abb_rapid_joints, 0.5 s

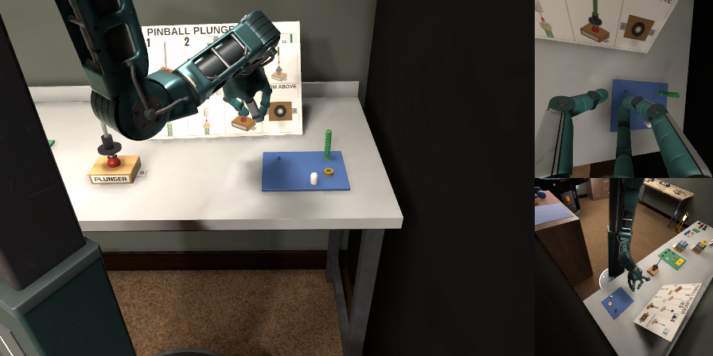R joints 11 -1 107 43 -94 68, 458 16 144, 45 0 -89, 15 -99 7, 17, tips 0 -35 152, 6 3 154, -6 4 154. Torso joints 845. Base. Camera -256 -487 585, 67 46 -58, 55 -84 -2
MoveAbsJ [10.9,-1.3,107.1,42.5,-94.2,67.8], vmax, fine, tool0;
g_MoveTo 16.5;
Set_thumb [0.0,-35.4,152.4];
Set_index [6.0,3.5,153.7];
Set_middle [-6.3,3.6,153.8];
Set_torso [845.0];
Set_base [0.0,0.0,0.0];

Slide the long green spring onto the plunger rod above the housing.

MoveAbsJ [21.5,7.5,92.7,44.2,-83.2,67.9], vmax, fine, tool0;
g_MoveTo 1.7;
Set_thumb [0.0,-35.2,152.4];
Set_index [-0.7,-0.3,150.2];
Set_middle [0.8,-0.4,149.8];
Set_base [-0.3,0.0,0.0];
